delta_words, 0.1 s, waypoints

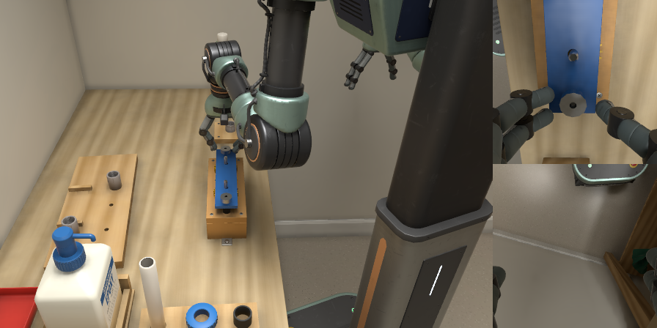R 368 563 1191, 0 100 0, -93 0 -38, 126, tips 0 -75 146, 12 74 147, -12 74 147. L -47 632 944, 0 100 0, -100 0 0, 38, tips 0 28 146, 12 -27 146, -12 -28 147. Base. Camera 751, 1 59 81, 100 -1 0

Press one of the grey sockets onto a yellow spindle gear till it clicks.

R left 1 near 1i500500500m500500500 L left 18 up 17 near 4 close 1t500500500i500500500m500500500 B500500500
